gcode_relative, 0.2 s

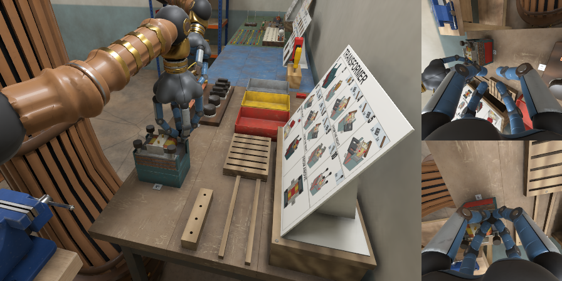R 508 -22 147, 0 0 -100, 64 -77 0, 17, tips 0 -18 178, 18 -2 179, 3 18 178, -18 2 178. L 441 173 205, 6 -70 -71, -75 44 -50, 35, tips 0 28 179, 27 0 179, 0 -28 179, -28 0 178. Base. Camera 788 -573 542, -27 77 -58, 95 32 0

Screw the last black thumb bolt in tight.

T1 G91 G1 X-0.1 Y-0.1 Z-1.0 A0.0 B0.1 C-6.4 S1.7
T1 M100 (index) 0.3 2.0 0.2
T2 G91 G1 X0.0 Y0.0 Z0.0 A0.0 B0.0 C0.0 S36.0
